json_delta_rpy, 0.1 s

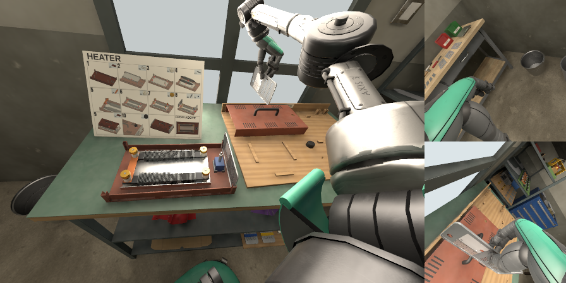R 515 -589 233, -18 7 -98, -43 -90 2, 1, tips 15 39 124, 24 55 126, 6 54 125, -10 42 56, -22 42 51. L 379 426 165, -1 0 -100, -85 -52 1, 96, tips 15 12 123, 21 -106 124, 4 -106 125, -13 -107 122, -28 -104 102. Base. Head -35 37. Camera 142 -47 447, 55 -46 -70, -57 -82 10

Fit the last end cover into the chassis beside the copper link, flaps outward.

{"right": {"grip": 0.00}, "base": {"forward": 2.5, "left": 3.8, "turn_left": 0.0}}
